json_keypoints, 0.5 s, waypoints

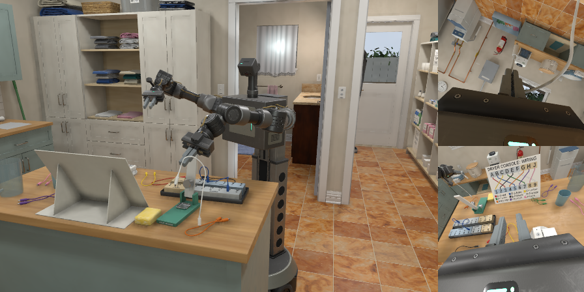R 599 -237 369, 70 54 -47, 61 -79 0, 22. L 853 464 274, 84 25 -47, -40 89 -23, 3. Base. Camera 1505 1431 631, -62 -74 -25, -77 64 0
{"right": {"points": [515.5, -302.3, 425.2, 586.1, -220.6, 368.7, 612.2, -254.1, 368.7]}, "left": {"points": [752.0, 433.4, 330.5, 848.8, 474.2, 271.3, 857.9, 453.6, 276.6]}, "base": [0.0, 0.0, 0.000]}

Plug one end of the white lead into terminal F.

{"right": {"points": [519.6, -226.7, 445.8, 535.8, -135.4, 366.6, 574.8, -152.3, 366.5]}, "left": {"points": [745.7, 426.6, 379.3, 843.9, 464.5, 320.5, 852.5, 443.1, 325.9]}}
